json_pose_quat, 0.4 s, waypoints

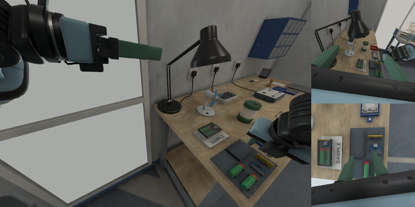R 492 -253 122, 41 -21 -89, -55 -83 -6, 40. L 442 117 395, 68 -71 -17, -72 -70 2, 110. Base. Camera 210 23 422, 81 21 -55, 26 -97 0
{"right": {"position": [0.492, -0.253, 0.122], "rotation": [0.038, 0.928, -0.287, 0.235], "gripper": 0.040}, "left": {"position": [0.442, 0.117, 0.395], "rotation": [0.257, 0.708, -0.293, 0.589], "gripper": 0.110}, "base": [0.000, 0.000, 0.000]}

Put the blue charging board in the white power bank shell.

{"right": {"position": [0.497, -0.291, 0.049], "rotation": [0.063, 0.917, -0.355, 0.171]}}
